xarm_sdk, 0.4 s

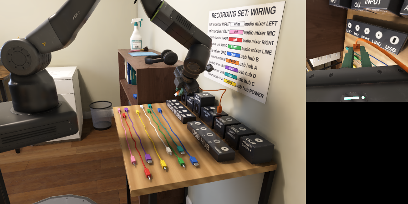R 599 -163 890, 26 66 -70, 3 -73 -68, 15. Base. Camera 19 -835 1153, 52 79 -34, 84 -55 0
arm.set_servo_cartesian([599.0, -163.1, 890.4, -136.1, -12.4, -9.3])
arm.set_gripper_position(116)
base.move(0.0, 0.0, 0.0)

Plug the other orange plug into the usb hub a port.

arm.set_servo_cartesian([593.9, -224.2, 889.7, -147.0, -33.5, 20.0])
arm.set_gripper_position(0)
